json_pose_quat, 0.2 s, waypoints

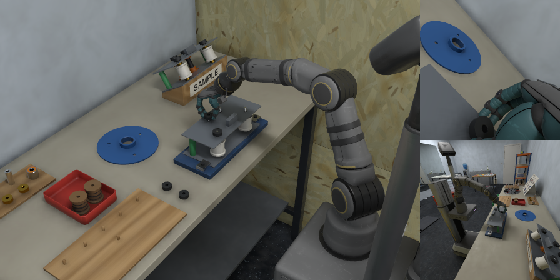R 589 -113 118, 0 0 -100, 100 -1 0, 23, tips 13 20 104, 21 55 105, 5 55 105. Base. Camera -183 929 1012, 47 -64 -61, -81 -58 -2
{"arm": {"position": [0.589, -0.113, 0.118], "rotation": [0.001, -0.711, -0.704, -0.001], "gripper": 0.023, "thumb": [0.013, 0.020, 0.104], "index": [0.021, 0.055, 0.105], "middle": [0.005, 0.055, 0.105]}, "base": [0.000, 0.000, 0.000]}

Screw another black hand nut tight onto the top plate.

{"arm": {"position": [0.589, -0.114, 0.114], "rotation": [0.001, -0.712, -0.703, -0.001], "gripper": 0.008, "thumb": [0.014, 0.034, 0.100], "index": [0.020, 0.050, 0.104], "middle": [0.005, 0.048, 0.103]}}
